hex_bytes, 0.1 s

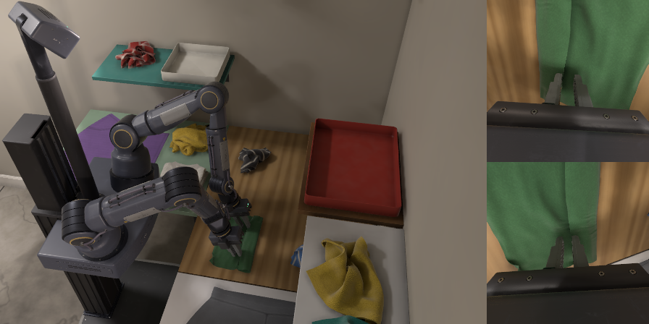R -53 1381 944, 34 94 -8, 91 -35 -20, 13. L -24 1382 1071, 34 94 -8, -91 35 21, 18. Base. Camera 2154, -1 70 72, 100 2 0

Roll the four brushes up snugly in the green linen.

8048057C187D8017FDC668097FB7BD7A87EE806C55800800800
